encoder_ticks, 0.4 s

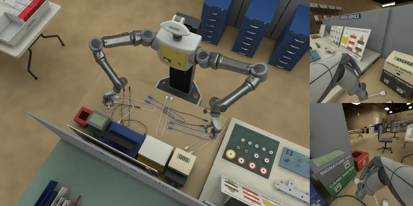R joints 87 70 -107 119 -149 74 -7, 623 -330 89, 61 23 -76, 35 -94 0, 3, tips 17 37 122, 19 63 124, 7 48 68, -11 47 60. L joints 79 107 -83 122 -124 56 -59, 550 464 223, 46 -27 -85, -50 -87 1, 15, tips 16 -29 122, 18 -73 124, 7 -47 80, -11 -44 71. Torso joints 684. Base. Camera 1136 442 1838, -36 -23 -90, -45 89 -5
3038,2843,833,3406,350,2893,1969,3,17,37,122,19,63,124,7,48,68,-11,47,60,2949,3268,1101,3438,641,2688,1374,15,16,-29,122,18,-73,124,7,-47,80,-11,-44,71,684,0,0,2048

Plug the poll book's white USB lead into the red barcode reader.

3001,2905,829,3288,402,2868,1970,0,16,48,118,21,51,117,7,49,67,-11,47,60,2949,3267,1101,3436,641,2689,1373,15,16,-28,122,17,-73,124,7,-47,80,-11,-44,71,684,0,0,2048
